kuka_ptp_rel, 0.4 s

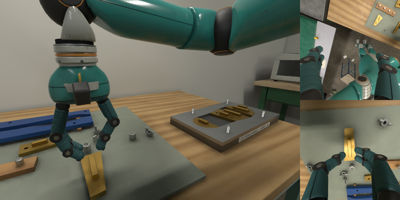R joints 74 55 -58 113 81 -96 -1, 419 -158 913, 0 -1 -100, 30 95 -1, 21, tips 0 -19 146, 12 19 147, -12 19 146. L joints 169 87 -119 93 -48 115 -52, 327 330 1317, 0 0 -100, 0 -100 0, 126, tips 0 75 145, 12 -74 147, -12 -74 147. Torso joints 471. Base. Head -46 16. Camera 173 -67 1069, 67 -69 -28, -72 -70 0

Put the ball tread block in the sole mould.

R: PTP_REL {A1 -0.17, A2 -0.18, A3 -0.22, A4 -0.21, A5 -0.33, A6 0.23, A7 -0.10}
R: GRIP(20.5)
